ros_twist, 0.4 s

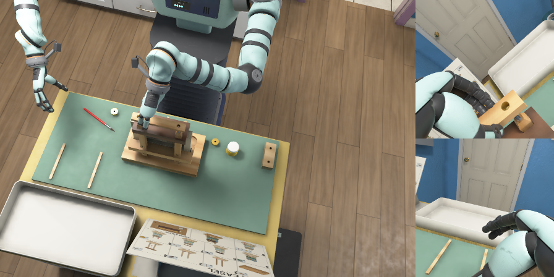R 493 -352 221, 19 59 -79, 98 -15 13, 79, tips 13 -7 104, 20 85 105, 5 85 105. L 545 -33 338, -1 -11 -99, -100 -1 1, 19, tips 13 -22 104, 20 -54 105, 5 -54 105. Base. Camera 999 161 1312, -41 -1 -91, -21 97 9

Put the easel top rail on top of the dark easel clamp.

right_twist: {linear: {x: 0.000, y: 0.000, z: 0.000}, angular: {x: 0.00, y: 0.00, z: 0.00}}
right_gripper: {position: 0.080}
right_thumb: {thumb_x: 0.000, thumb_y: 0.000, thumb_z: 0.000}
right_index: {index_x: 0.000, index_y: 0.000, index_z: 0.000}
right_middle: {middle_x: 0.000, middle_y: 0.000, middle_z: 0.000}
left_twist: {linear: {x: -0.003, y: 0.004, z: -0.025}, angular: {x: 0.00, y: -0.02, z: -0.02}}
left_gripper: {position: 0.005}
left_thumb: {thumb_x: 0.000, thumb_y: 0.000, thumb_z: 0.000}
left_index: {index_x: 0.000, index_y: 0.000, index_z: 0.000}
left_middle: {middle_x: 0.000, middle_y: 0.000, middle_z: 0.000}
cmd_vel: {linear: {x: 0.000, y: 0.000}, angular: {z: 0.000}}
